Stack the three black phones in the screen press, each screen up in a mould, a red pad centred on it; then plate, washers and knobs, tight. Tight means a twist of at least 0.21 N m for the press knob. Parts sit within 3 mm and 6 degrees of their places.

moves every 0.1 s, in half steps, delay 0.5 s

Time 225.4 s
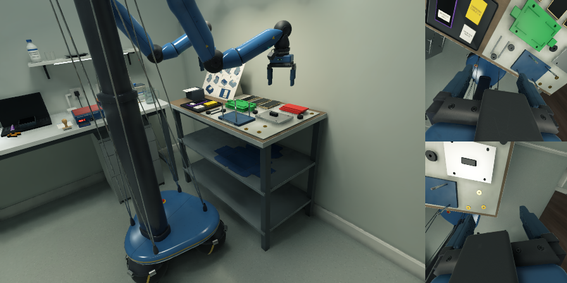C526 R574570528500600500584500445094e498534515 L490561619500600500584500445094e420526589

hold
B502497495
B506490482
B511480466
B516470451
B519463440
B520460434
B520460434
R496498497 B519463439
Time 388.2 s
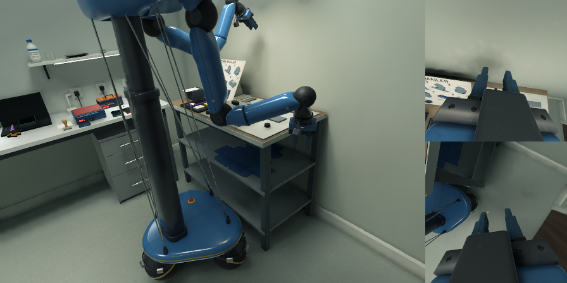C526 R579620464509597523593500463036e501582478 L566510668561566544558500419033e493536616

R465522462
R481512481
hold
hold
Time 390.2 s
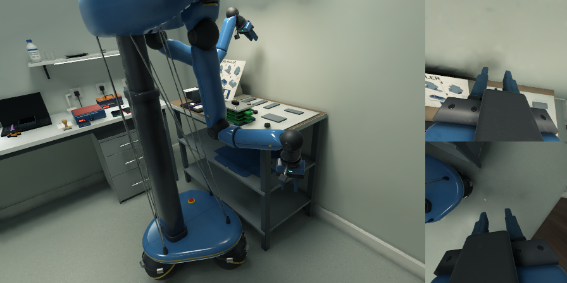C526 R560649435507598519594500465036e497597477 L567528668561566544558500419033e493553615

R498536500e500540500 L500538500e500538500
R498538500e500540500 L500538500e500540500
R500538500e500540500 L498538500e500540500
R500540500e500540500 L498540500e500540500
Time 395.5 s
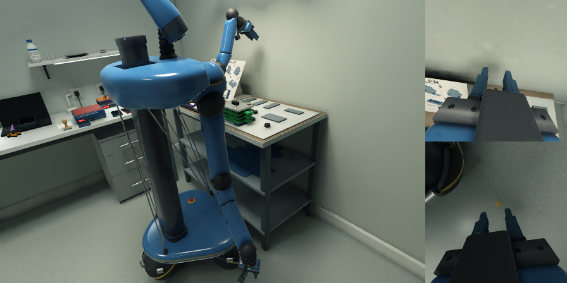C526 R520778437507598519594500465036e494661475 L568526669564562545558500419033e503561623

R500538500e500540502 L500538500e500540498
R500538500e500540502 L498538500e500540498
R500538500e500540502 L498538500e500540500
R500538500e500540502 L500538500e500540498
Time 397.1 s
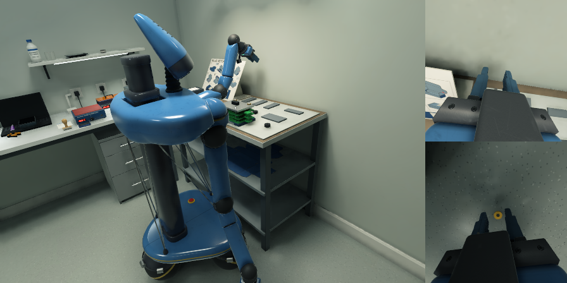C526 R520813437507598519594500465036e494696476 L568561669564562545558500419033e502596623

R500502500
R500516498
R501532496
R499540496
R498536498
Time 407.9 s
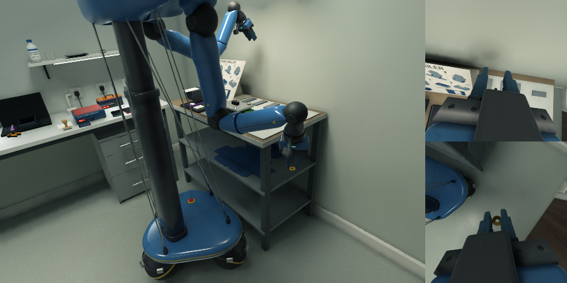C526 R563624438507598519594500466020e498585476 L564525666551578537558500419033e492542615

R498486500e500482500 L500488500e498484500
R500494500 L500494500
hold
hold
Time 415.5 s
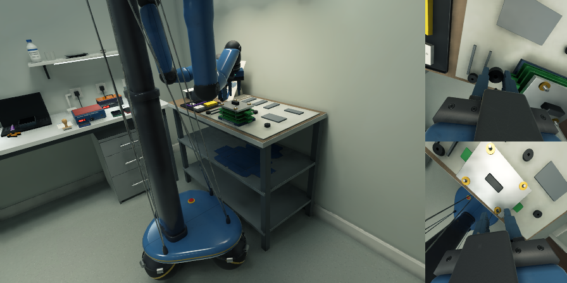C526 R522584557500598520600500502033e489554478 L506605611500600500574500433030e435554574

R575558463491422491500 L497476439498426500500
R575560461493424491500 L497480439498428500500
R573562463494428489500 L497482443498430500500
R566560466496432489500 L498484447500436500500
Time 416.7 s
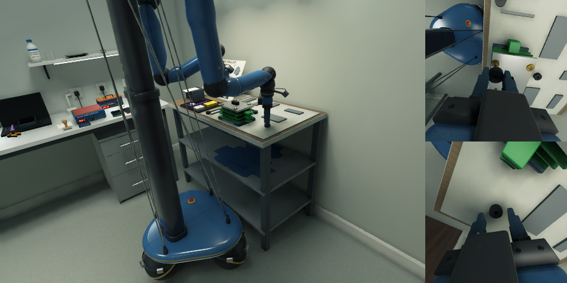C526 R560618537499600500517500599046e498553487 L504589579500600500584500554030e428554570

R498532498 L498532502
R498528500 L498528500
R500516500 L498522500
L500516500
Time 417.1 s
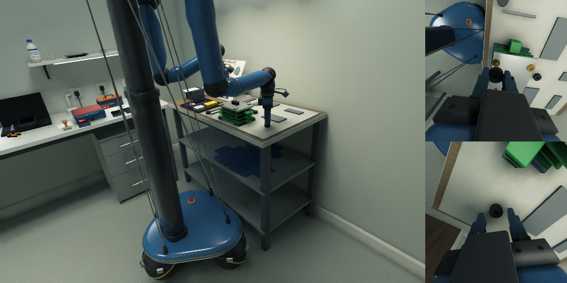C526 R560618537500600500516500599046e498553487 L504589579500600499584500555030e428554570

L500514500
L500516500
L500510500
L498504502
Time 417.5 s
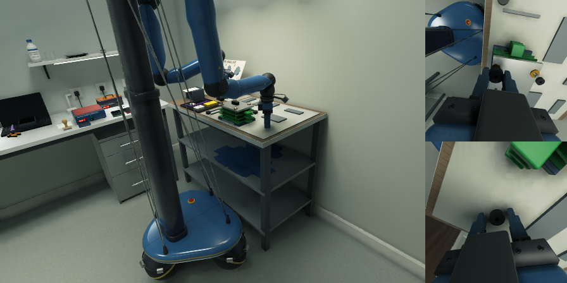C526 R560625536500600500516500599046e498553487 L504596579500600499584500555030e426554570

R500500500500500500474
hold
hold
hold
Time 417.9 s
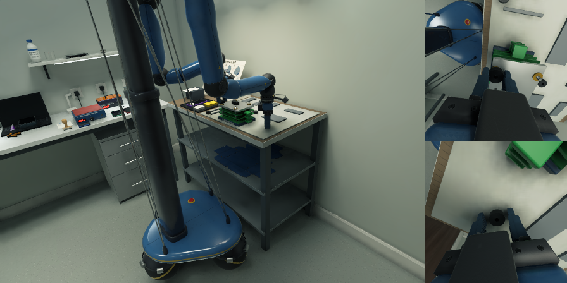C526 R560625536500600500516500599046e498553487 L504599579500600500584500555030e426554570

hold
hold
hold
hold
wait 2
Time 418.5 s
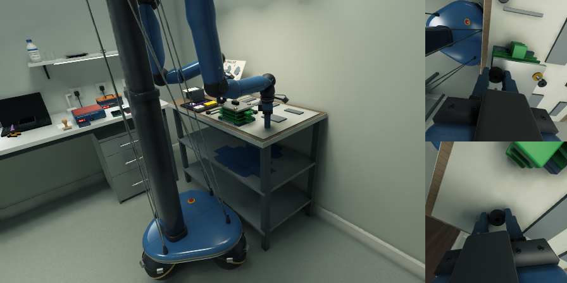C526 R560625536500600500516500599031e498553487 L504599579500600499584500555030e426554570

R494478511500492500500
R487456520500482500500
R481438533500470500500
R475426545500462500500
R472422552500456500500
R467426554500452500500
R464430559500448502500
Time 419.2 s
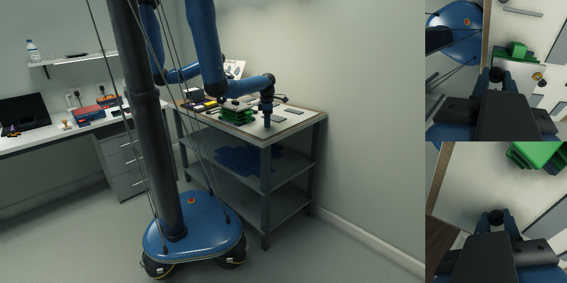C526 R559623537500600500514500599030e498553487 L504599579500600500584500555030e425554570

R464436565500446502500
R461448569500442500500
R461460567500440500500
R469472556500452502500
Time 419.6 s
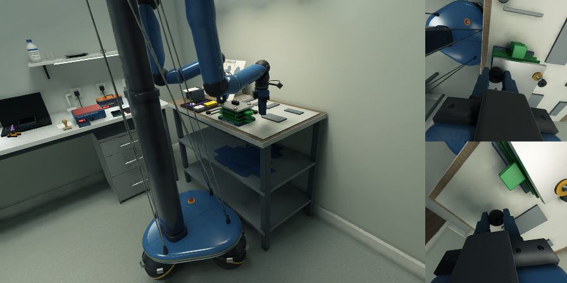C526 R555610544501600500491500600030e498553489 L504599579500600500584500555030e425554570

R478484539500468502500
R489492519502482500500
R497498506502494500500
hold
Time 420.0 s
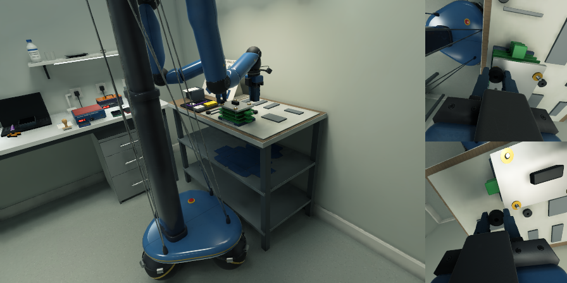C526 R546594560501600500447501585030e501552496 L504599579500600500584500555030e425554570

hold
hold
hold
hold
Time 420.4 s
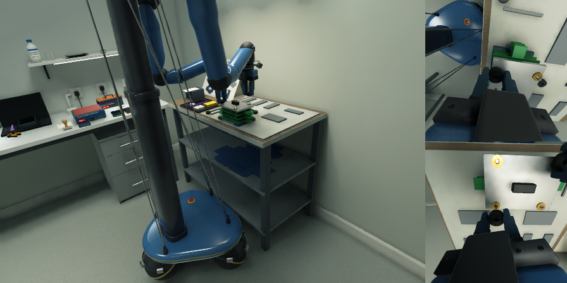C526 R541590568500600500426500568030e502551501 L504599579500600499584500555030e425554570

R500500502
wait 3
R500514500
R500528500
R500532498
R500530498
R500522500
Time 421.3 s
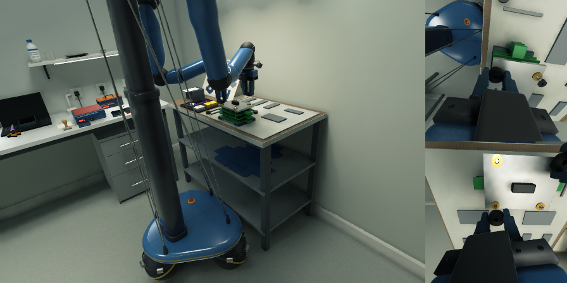C526 R541590568500600500426500568030e502551501 L504599579501600500584500555030e425554570

R500516502
R498516500
R498516500
hold
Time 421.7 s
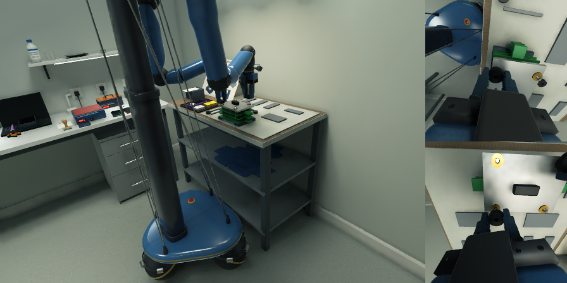C526 R541595568500600500426500568030e502551500 L504599579501600500584500555030e425554570

R500502500
R498502500
hold
R498502500500508500500 L498504502500506502500
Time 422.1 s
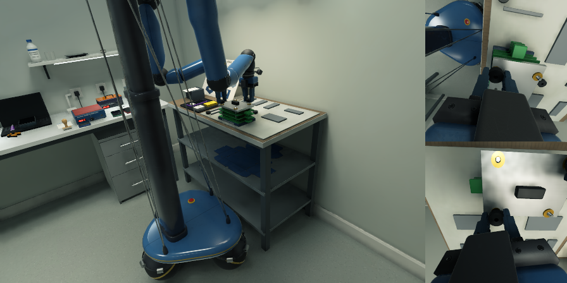C526 R541599568500600500426500568030e501552500 L504599579501600500584500555030e425554570

R498502500500544500500 L500504502500544502500
R498502502500584502500 L500504502500584500500
R498502502500602502500 L500504502500602500500
R500502502500606500500 L502504502502606502500
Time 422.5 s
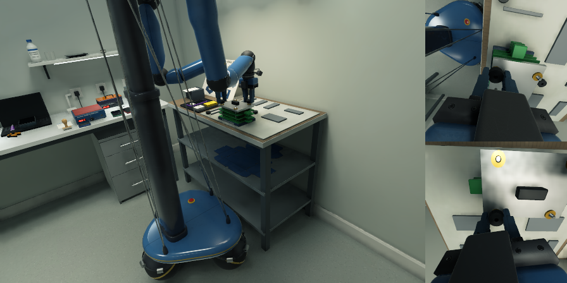C526 R541600568500600500426500568030e501552500 L504599579501600500584500555030e425554570

R500502502500606500500 L502504500502606500500
R500502502500606500500 L502504500500606500500
R500502502500606500500 L502504500500606500500
R500502502500606500500 L500504500500608500500
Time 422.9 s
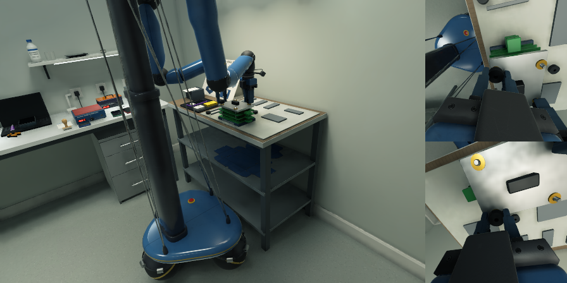C526 R541600568500600500461500592030e501552500 L504599579500600499599500516030e425554570

R502502502500606500500 L500504498500608500500
R502502502500606500500 L500504498500606500500
R502502502502606500500 L500504498500606500500
R502502502502606500500 L500504498500606500500
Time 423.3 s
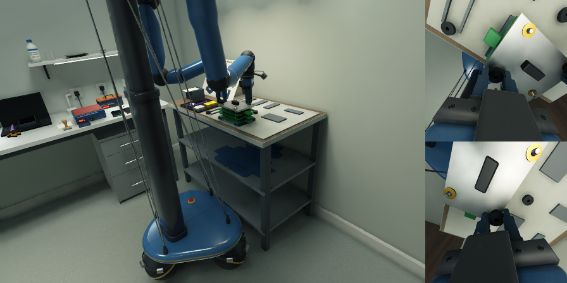C526 R541600568501600500538500592030e501551500 L504599579500600500581500441030e426554570

R502502500500606500500 L500504498500606500500
R502502500500606500500 L498504498500608500500
R502502500500608500500 L498504498500608500500
R502502500500608500500 L498504498500606500500
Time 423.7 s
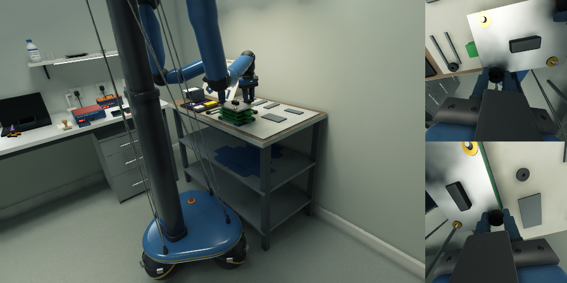C526 R541600569500600500593500537030e502551500 L504599579500600500514500401030e426554570

R502502500500606500500 L498504498500606500500
R502502498500600500510 L498504498500602500510
R502502498500570500508 L498504498500570500508
R502502500500536500500 L498504498500536500500
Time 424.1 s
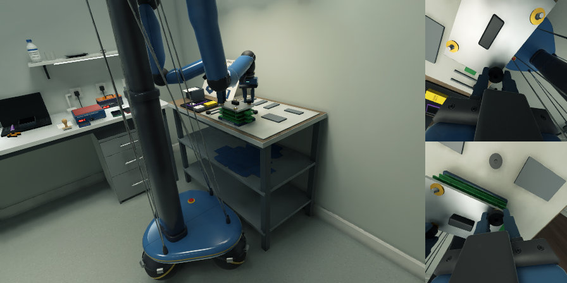C526 R542600569500600500592500460030e502551500 L504599578500600500439500421030e426554570

R502502500500514500500 L498504498500516500500
hold
hold
hold
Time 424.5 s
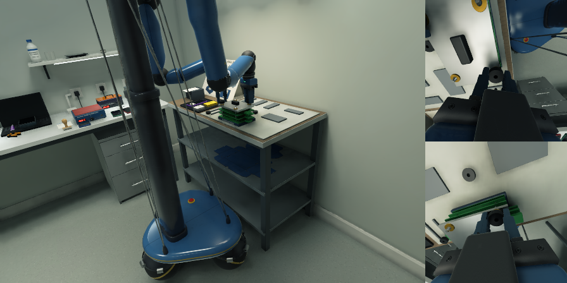C526 R542600568500600500540500408030e502551500 L504599578500600500401500483030e426554570

hold
hold
R500500500500456500500 L500500500500454500500
R498500500500410500500 L500500500500408500500
R498498500500394500500 L500500502500394500500
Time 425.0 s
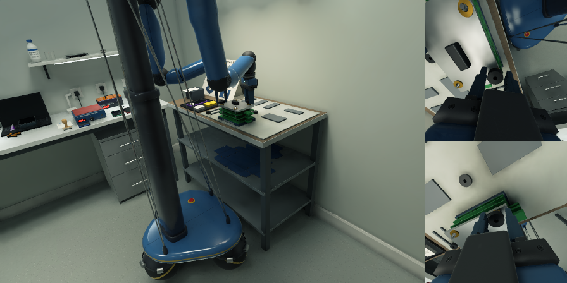C526 R542601568500600500531500405038e502551500 L504600578500600500400500494038e425554570

R500498500500392500500 L500500502500394500500
R500500500500392500500 L500502500500394500500
R500500500500394500500 L500502500500392500500
R498500500500394500500 L500500500500392500500
R498500500500392500500 L500500500500394500500
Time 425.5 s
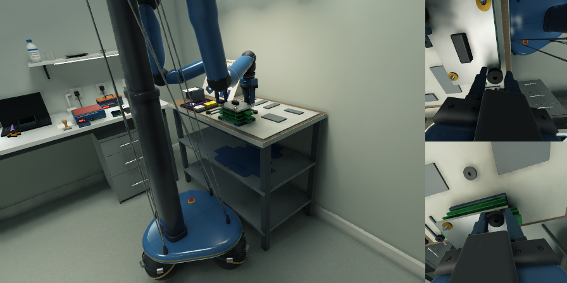C526 R542601569500600500560500420038e502551500 L504600578500600500408500461038e425554570

R500500500500392500500 L500500500500394500500
R500500500500394500500 L500500500500392500500
R500498500500394500500 L500502500500392500500
R498498500500392500500 L500502500500394500500
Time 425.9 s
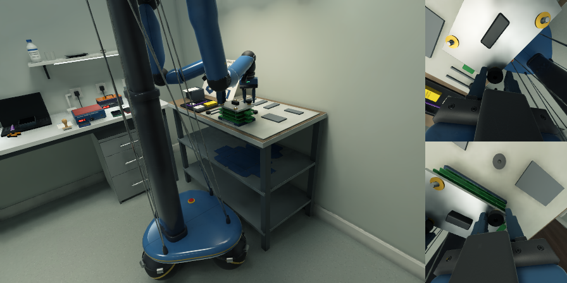C526 R542600569500600500599500488038e502551500 L504600578500600500465500406038e425554570

R498500500500392500500 L500500500500394500500
R500500500500392500500 L500500500500392500500
R500500500500394500500 L500502500500392500500
R500500500500394500482 L500502500500392500482
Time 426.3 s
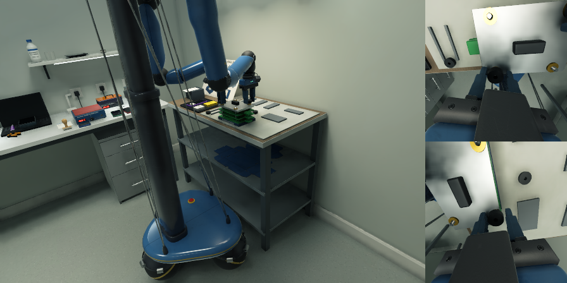C526 R542600569500600500577500564038e502551500 L504600578500600500544500410038e425554570

R500500500500392500500 L500500500500392500500
R500498500500408500500 L498500500500408500500
R498498500502482500500 L498500500500484500500
R498498500502562500500 L500500500500562500500
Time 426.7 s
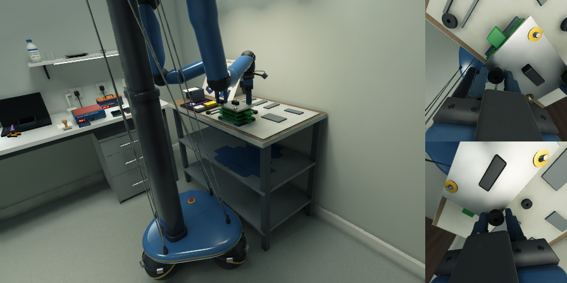C526 R542600569500600500506500600038e502551500 L504600578500600500595500470038e426554570

R498498500500598500500 L498500500500598500500
R498498500500604500500 L498500500500604500500
R498498500500606500500 L498500500500604500500
R498498502500606500500 L498500500500606500500
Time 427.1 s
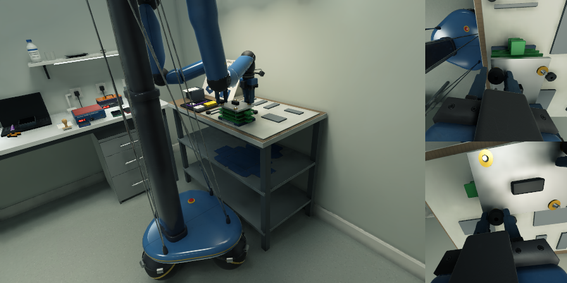C526 R542600569500600500435501576030e502551500 L504601578500600500589500545038e426554570

R498498502500604500500 L500500500500606500500
R498500502500604500500 L500500500500606500500
R500500502500606500500 L500500500500606500500
R500500502500606500500 L500500498500604500500
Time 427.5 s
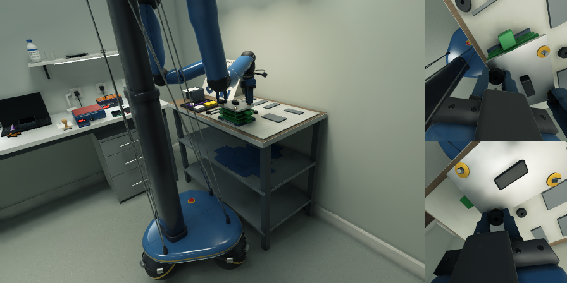C526 R542600568500600500489500599030e501551500 L504601579500600500599500486030e425554570

R500498502500606500500 L500500498500604500500
R500498502500606500500 L500500498500606500500
R500498502500604500500 L500500498500606500500
R499498504500604500500 L500500498500606500500
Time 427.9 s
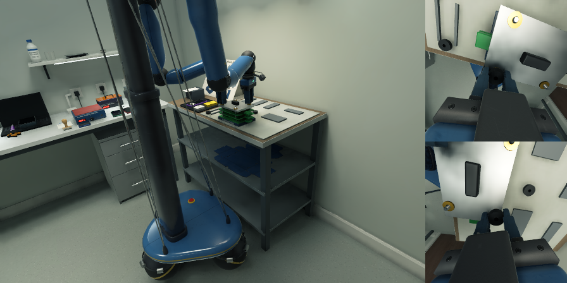C526 R542600568500600500564500577030e502551500 L504601579500600500559500419030e425554570

R499498504500606500500 L500500498500606500500
R502498502500606500500 L500500498500606500500
R502500502500606500500 L500500498500606500500
R502500502500600500510 L498500498500598500510
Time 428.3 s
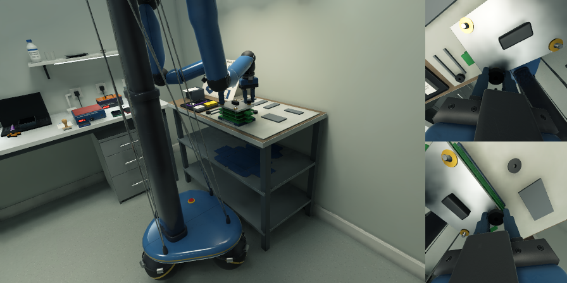C526 R541600568500600500600500508030e501552500 L504601579500600500484500401030e425554570

R502498502500568500508 L498500498500568500508
R502498502500534498500 L498500498500536500500
R502498502500514498500
hold
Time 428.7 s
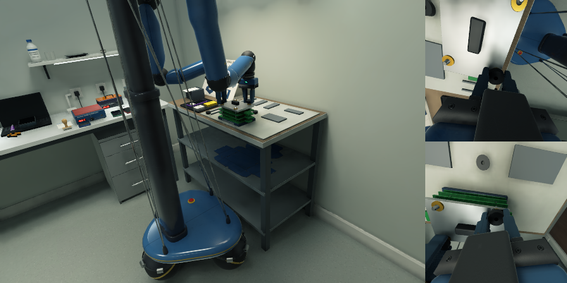C526 R541601568500600500575500434030e502551500 L504601579500600500418500443030e425554570

L500498500500500500500
hold
L502500500
hold
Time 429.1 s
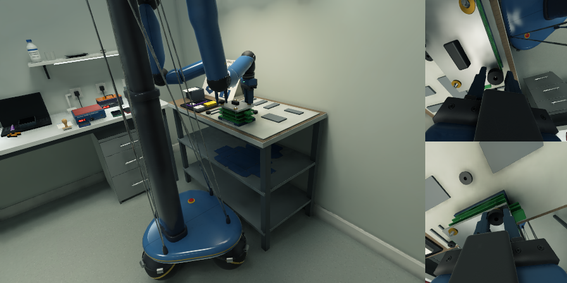C526 R541601568500600500532500405030e501552500 L504601578500600500400500492040e425554570

hold
hold
hold
R500500500500454500500 L498500500500456500500
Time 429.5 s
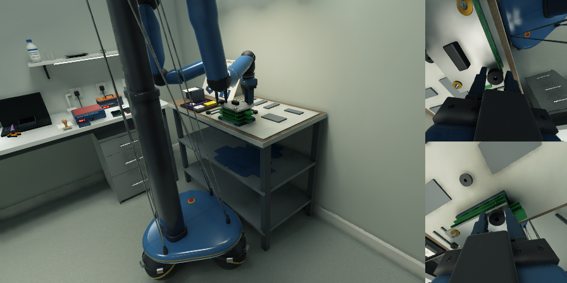C526 R541600569500600500530500405038e502551500 L504601578500600500400500494038e425554570

R500500500500410500500 L498500500500410500500
R500500498500394500500 L500498500500394500500
R500500498500392500500 L500498500500394500500
R500500500500392500500 L500500500500392500500
R500500500500394500500 L500500500500392500500
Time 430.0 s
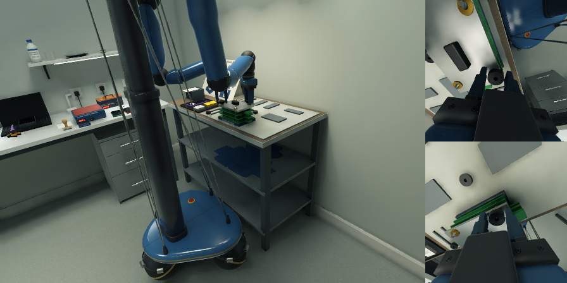C526 R541600569500600500535500406038e502551500 L504601578500600500401500489038e425554570

R500498500500394500500 L500500500500394500500
R500498500500394500500 L500500500500394500500
R500500500500392500500 L500500500500392500500
R500500500500392500500 L500498500500392500500
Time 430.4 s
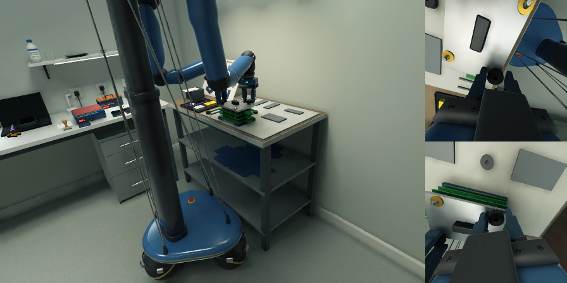C526 R542600568500600500591500460038e501552500 L504601578500600500438500422038e425554570

R500500500500392500500 L500498500500392500500
R500500500500394500500 L500500500500394500500
R500500500500394500500 L500500500500394500500
R500498500500394500500 L500500500500392500500
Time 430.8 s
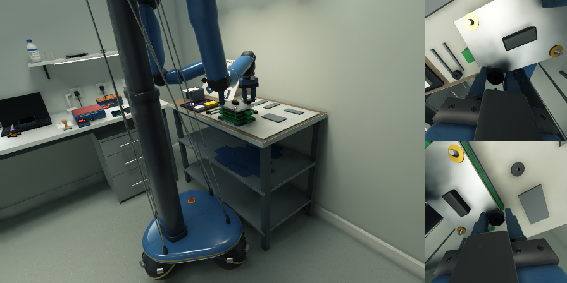C526 R542600569500600500592500538038e502551500 L504601578500600500514500401038e425554570

R500498500500392498500 L498500500500392500500
R500500500500392498482 L498500500500394500482
R498500500500394500500 L500498500500394500500
R498500500500408500500 L500498500500408500500
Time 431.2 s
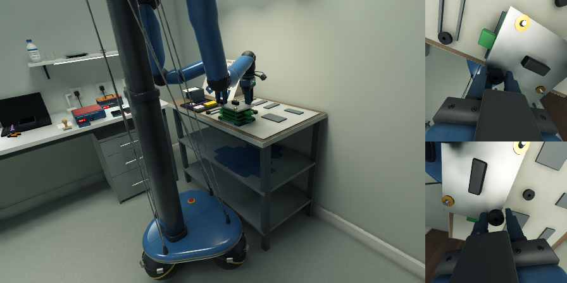C526 R542601569500600500536500593038e502551500 L504601578500600500582500442038e425554570

R500500500500482500500 L500500500500482500500
R500500500500562500500 L500500500500562500500
R500500500500598500500 L498500498500598500500
R500500500500604500500 L498500498498604500500
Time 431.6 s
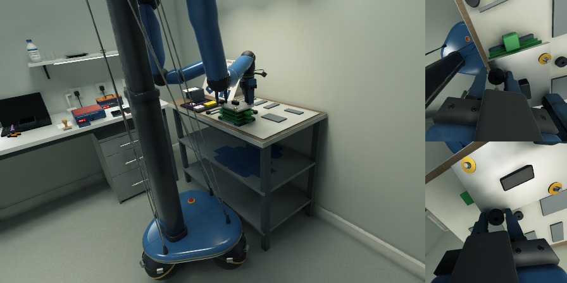C526 R542600569500600500457500590038e501551500 L504601578499600500598501520038e425554570

R500500500500606500500 L498500498498606500500
R500500502500606500500 L498500498500606500500
R500500502500606500500 L498500498500606500500
R500500502500604500500 L498500498500606500500
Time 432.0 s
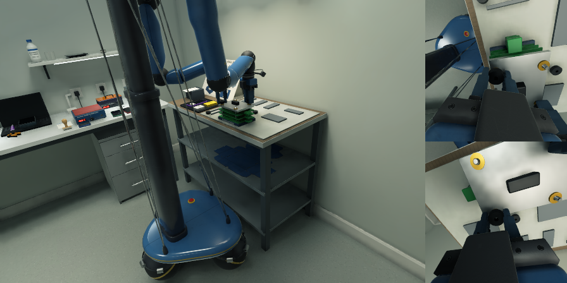C526 R541600568500600500461500592030e501551500 L504601579500600500599500516031e426554570

R500500502500604500500 L498500498500606500500
R500500502500606500500 L498500498500606500500
R500500502500606500500 L498500498500604500500
R500500502500604500500 L498500498500604500500
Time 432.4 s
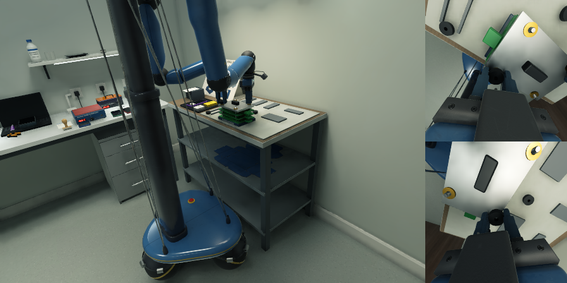C526 R541600568500600500539500592030e502551500 L504601579500600500580500440030e425554570

R500500502500604500500 L498500498500606500500
R500500502500606500500 L498500498500606500500
R500500502500606500500 L498500498500606500500
R500500502500606500500 L498500498500606500500
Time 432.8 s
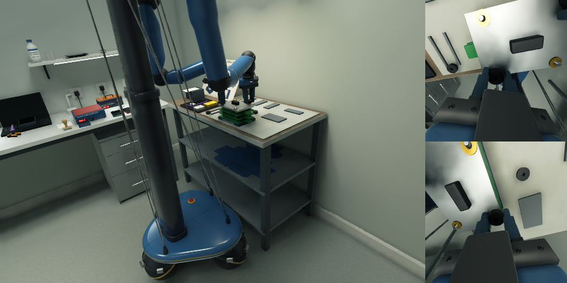C526 R541601568500600500593500537030e502551500 L504601579500600500513500401030e425554570

R500500502500604500500 L498500498500604500500
R500500502500598500510 L498500498500598500510
R500500502500570500507 L498500498500570500507
R500500502500536500500 L498500498500536500500
